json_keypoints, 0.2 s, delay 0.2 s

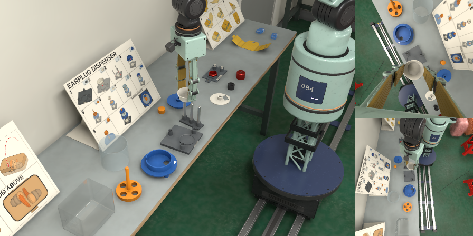R 678 -336 245, -1 0 -100, -54 -84 1, 69. Base. Camera 1810 303 1141, -67 -40 -62, -52 86 0
{"arm": {"points": [678.8, -335.6, 365.2, 701.7, -298.4, 244.9, 654.1, -373.6, 245.5]}, "base": [0.0, 0.0, 0.000]}

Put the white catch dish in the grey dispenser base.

{"arm": {"points": [687.5, -325.4, 266.5, 708.3, -292.3, 146.5, 666.5, -358.2, 146.5]}}
